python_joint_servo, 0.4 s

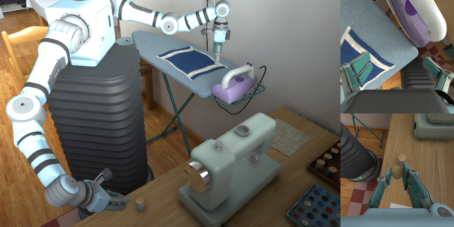R joints -17 69 54 -55 70 -107, 272 -523 99, 38 50 -78, 79 -61 -1, 26. L joints 69 0 46 0 -115 0, 552 212 262, 0 0 -100, 0 -100 0, 120. Torso joints 384. Camera 509 -993 819, -12 79 -60, 99 15 0
right.servo_j([-0.296, 1.196, 0.934, -0.968, 1.229, -1.865])
right.gripper.move(0.026)
left.servo_j([1.200, 0.000, 0.801, 0.002, -2.001, 0.000])
left.gripper.move(0.120)
torso.move(0.384)

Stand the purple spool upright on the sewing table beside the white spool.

right.servo_j([-0.249, 1.109, 0.844, -1.030, 1.194, -1.897])
right.gripper.move(0.020)
left.servo_j([1.199, 0.000, 0.803, 0.001, -2.002, 0.000])
